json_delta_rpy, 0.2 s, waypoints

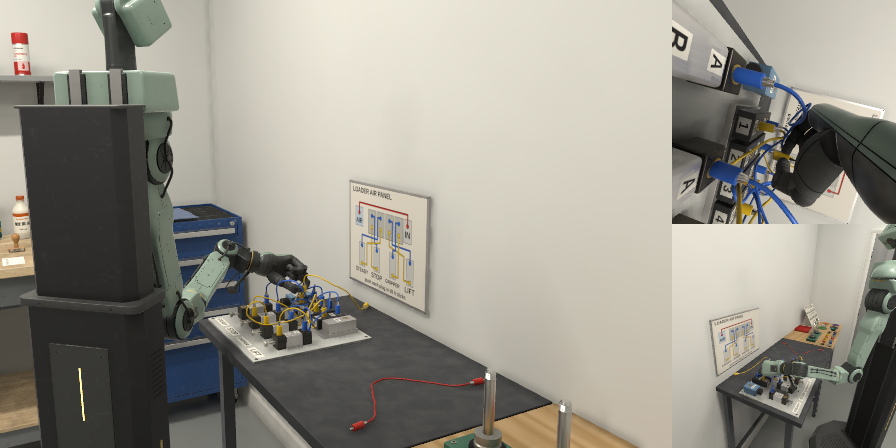R 586 -222 97, -17 -89 -43, 98 -21 5, 0, tips 23 41 129, 24 67 131, 8 54 75, -13 52 67. Base. Camera -1187 -768 651, 95 24 -19, 25 -97 0

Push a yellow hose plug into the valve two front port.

{"arm": {"position": {"x": 0.3, "y": 1.0, "z": -14.2}, "rotation": {"roll": 0.4, "pitch": -0.2, "yaw": 0.2}, "thumb": {"thumb_x": 0.0, "thumb_y": 11.0, "thumb_z": -5.0}, "index": {"index_x": 2.0, "index_y": -11.0, "index_z": -6.0}, "middle": {"middle_x": 0.0, "middle_y": 0.0, "middle_z": -0.1}, "ring": {"ring_x": 0.0, "ring_y": -0.3, "ring_z": 0.7}}, "base": {"forward": 0.1, "left": 0.1, "turn_left": 0.0}}
